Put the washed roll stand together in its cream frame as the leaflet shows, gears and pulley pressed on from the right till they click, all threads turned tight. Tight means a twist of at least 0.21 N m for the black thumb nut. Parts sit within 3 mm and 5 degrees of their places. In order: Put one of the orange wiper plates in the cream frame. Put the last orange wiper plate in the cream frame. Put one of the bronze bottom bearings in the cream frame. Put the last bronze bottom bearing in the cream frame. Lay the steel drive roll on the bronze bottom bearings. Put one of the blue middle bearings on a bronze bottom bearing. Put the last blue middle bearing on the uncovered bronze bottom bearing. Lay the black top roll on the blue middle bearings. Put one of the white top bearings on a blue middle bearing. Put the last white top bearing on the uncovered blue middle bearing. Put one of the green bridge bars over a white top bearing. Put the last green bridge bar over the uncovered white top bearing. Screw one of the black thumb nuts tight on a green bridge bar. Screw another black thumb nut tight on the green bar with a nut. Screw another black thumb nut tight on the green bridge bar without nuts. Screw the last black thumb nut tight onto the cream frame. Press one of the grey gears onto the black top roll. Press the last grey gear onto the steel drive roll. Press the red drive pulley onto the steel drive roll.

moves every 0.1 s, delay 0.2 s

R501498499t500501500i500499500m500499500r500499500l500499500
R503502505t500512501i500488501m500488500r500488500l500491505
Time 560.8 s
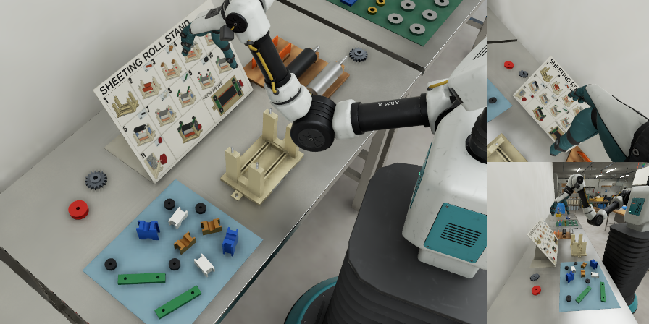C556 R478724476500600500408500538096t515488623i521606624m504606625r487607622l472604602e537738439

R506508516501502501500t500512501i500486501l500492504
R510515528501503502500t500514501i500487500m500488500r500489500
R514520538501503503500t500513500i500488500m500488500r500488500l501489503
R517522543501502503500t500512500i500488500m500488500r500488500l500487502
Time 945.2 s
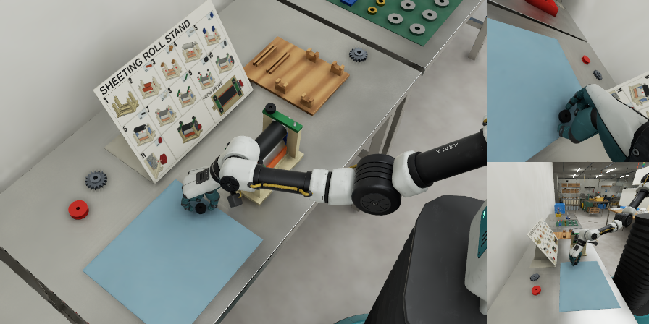C556 R470804425500600500400500496018t515524624i515570625m507544574r490540566l478539560e565735397

Rt500504500i500495500
Rt500501500i500498500
Rt501505498i501494498m500500499r500500499l501500499
Rt501509497i501490497m500500497r500500497l501500497
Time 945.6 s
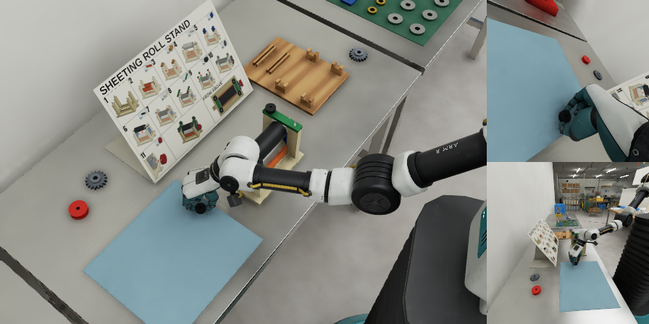C556 R470804425500600500400500496014t515527625i515567626m507544574r490540566l478539560e564735397

Rt501512497i501489497
Rm500500497r500500497l501500497
Rm500500497r500500497l501500497
Rm500500497
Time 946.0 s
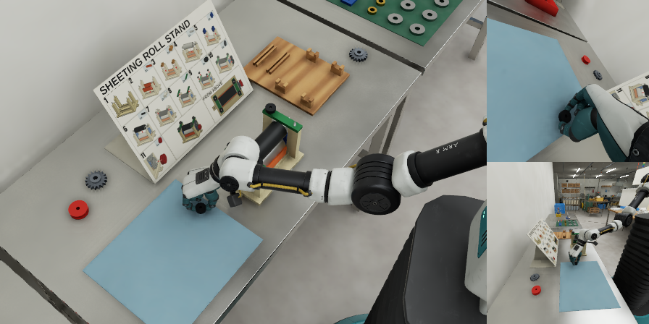C556 R470804425500600500400500496012t515528624i515565625m507544572r490540563l479539557e564735397

Rm500500497r500500497l500500498
Rm500500497r500500497l500500498
hold
R502491500500499500500m500500497r499501498l500501498
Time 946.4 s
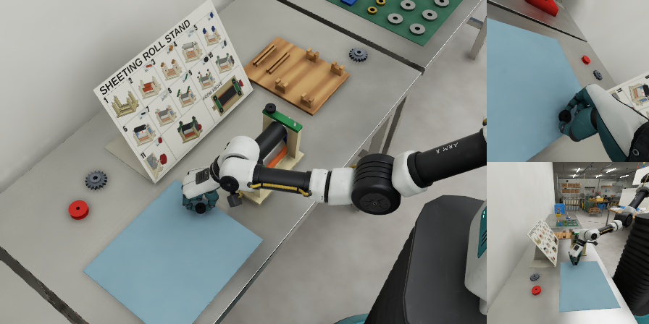C556 R470804425500600500400500496012t515528624i515565625m507544568r491540560l479539554e564735397

R505478502500497500500
R510465506500492500500m500500497
R517455510500486500500m500501498r500501499l500501499
R522451514500482500500
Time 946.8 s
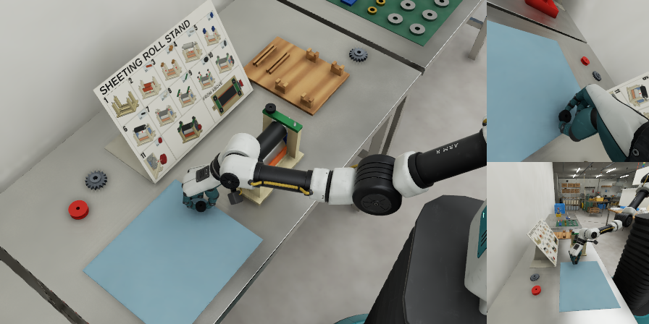C556 R471799426500600500400500493012t515528624i515565625m507544565r490540557l479540552e567738398

R523449515500480500500
R524450515499479499500r500502499l500501499
R524449516499479499500
R527454517500479499500
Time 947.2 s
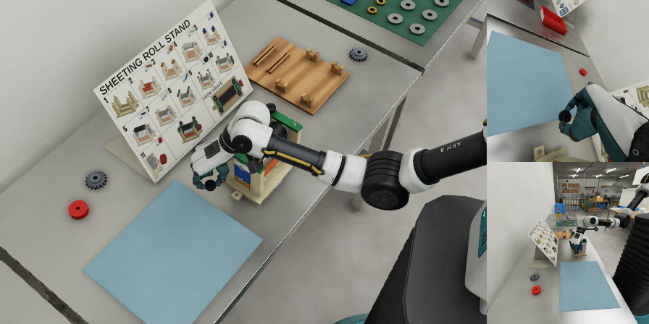C556 R479781432499600500405499469012t515528624i515565625m507545563r490541557l478541551e572739406

R531462520500479500500
R536473524499479500500
R541484528499479499500
R546492531499479499500
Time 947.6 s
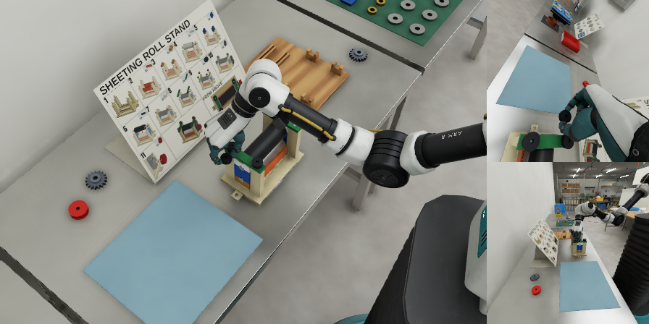C556 R490764439499600501418500443012t515528624i515565625m507545563r490543556l478542551e576737420

R547496532500479500500
R548498532500479500500
R548498531499480499500
R547499530499480499500
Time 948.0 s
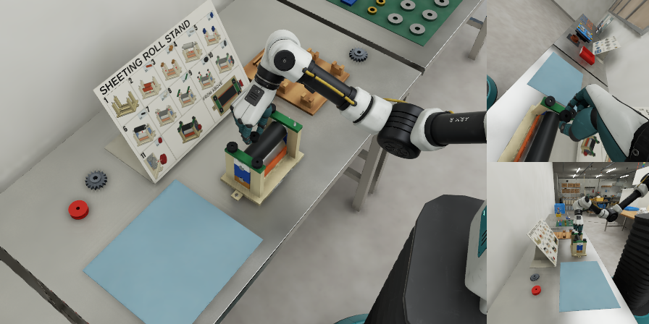C556 R508762452499600501438500422012t515528624i515565625m507545563r490543556l478542551e588733436

R542499528500482500500
R534504523500485500500
R522512514500491499500
R511514505500496499500
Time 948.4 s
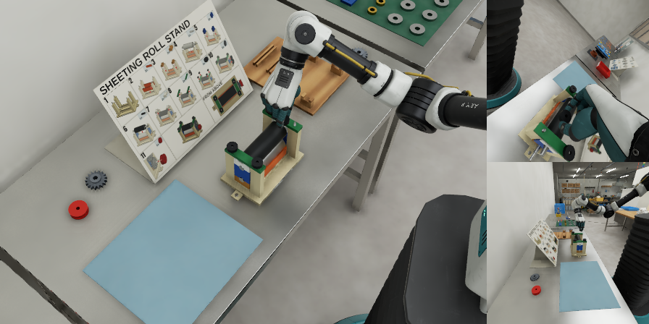C556 R525762465499600501460500408012t515528624i515565625m507545563r490543556l478542551e597728446

R504508501
hold
R500498499500500500500
hold
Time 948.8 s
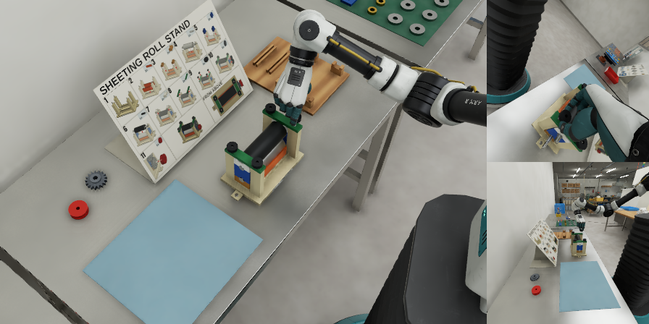C556 R529767468500600500466500406012t515528624i515565625m507545563r490543556l478542551e598728446

hold
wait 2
R500500498
R500503498
R500503498
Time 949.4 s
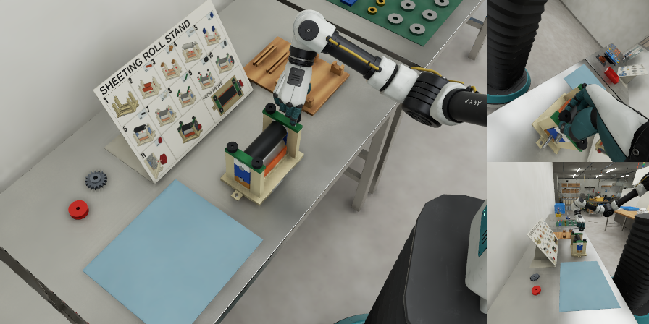C556 R529767468500600500466500406012t515528624i515565625m507545563r490543556l478542551e598728446

R500502498
hold
R501499498
R502499498
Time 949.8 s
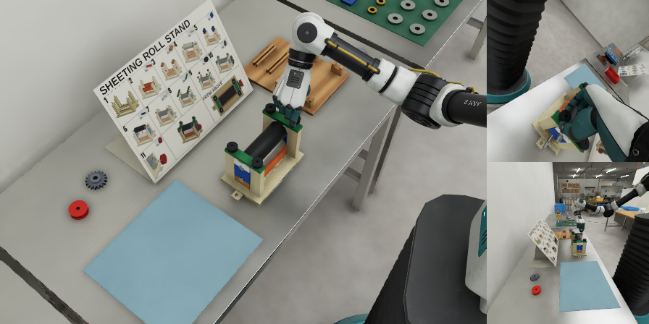C556 R529769468500600500466500406012t515528624i515565625m507545563r490543556l478542551e598729446

hold
R502499499
hold
R500499500
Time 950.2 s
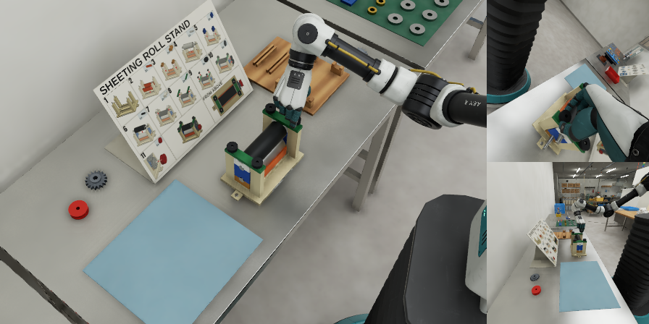C556 R530769467500600500466500406012t515528624i515565625m507545563r490543556l478542551e598729446

hold
R500499499
R501500498
hold
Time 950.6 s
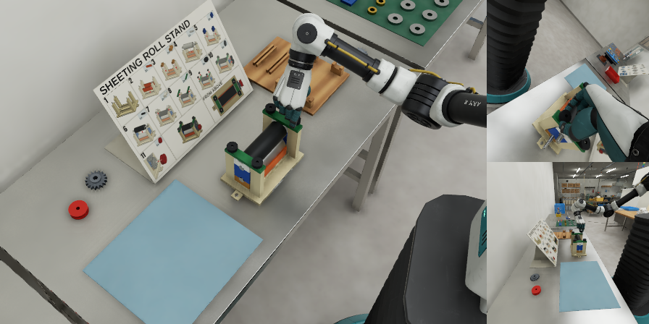C556 R529769468500600500466500406012t515528624i515566625m507545563r490543556l478542551e598729446

hold
hold
R501499499t502516496i503483495l500500501
R501500499t502520493i503479492
R501501499t502521493i503478492
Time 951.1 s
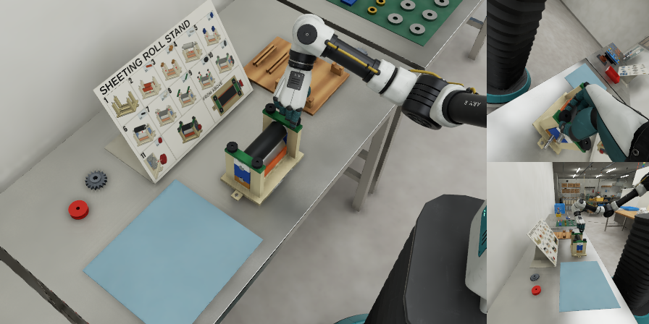C556 R529770468500600500466500406012t515528624i515565625m507545563r490543556l478542551e598729446

R501500499500501500500t503522493i504477492
R501499499500507500500l501500500
R501498499500514500500
R501498499500521500500
